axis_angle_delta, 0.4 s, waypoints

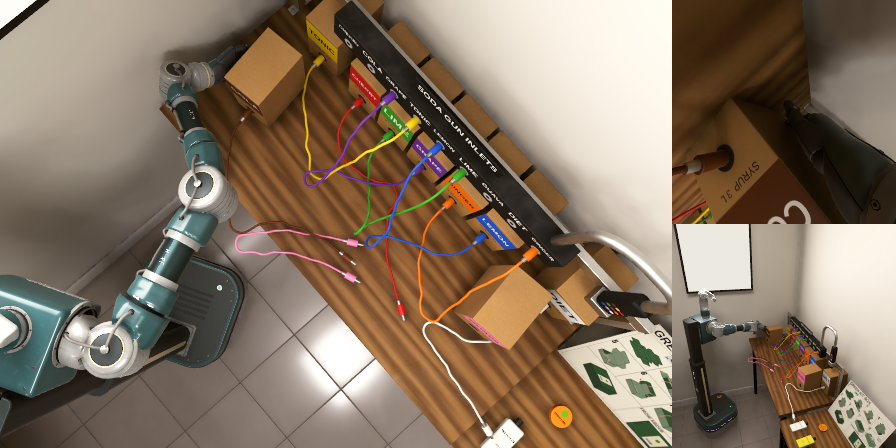R 736 -159 88, 17 -94 -29, 82 30 -48, 0, tips 56 104 74, 25 113 121, 8 116 123, -14 115 118, -34 108 100. Base. Camera 343 -492 1338, 8 2 -100, 33 -94 1

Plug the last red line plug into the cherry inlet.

position: -0.3 -0.9 -0.2; rotation: -0.55 0.46 -0.70 2.1; thumb: 0.0 0.0 0.0; index: 0.2 -0.8 0.3; middle: 0.1 -1.1 0.3; ring: 0.0 0.0 0.0; little: 0.0 0.0 0.0
base: 0.0 0.0 0.0
